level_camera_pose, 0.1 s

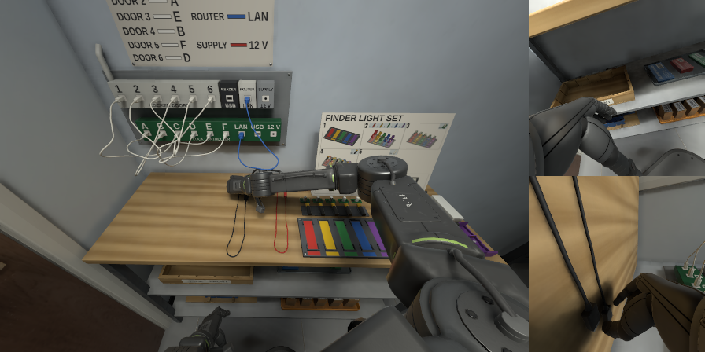R -99 489 500, 2 71 71, -100 1 2, 16, tips 13 19 105, 12 60 105, 5 36 62, -9 33 56, -18 33 50. L -102 665 102, 39 92 -8, 28 -20 -94, 81, tips 13 10 103, 18 -89 104, 3 -90 105, -11 -90 102, -24 -88 86. Base. Head -24 40. Camera 1326, 0 64 76, 100 0 0
R475622375502571571400501502016t500500500i500500500m500500500r500500500l500500500 L474666275539592492528480406081t500500500i500500500m500500500r500500500l500500500 B500500500 E500500

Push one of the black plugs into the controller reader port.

R475623375502571571400500502016
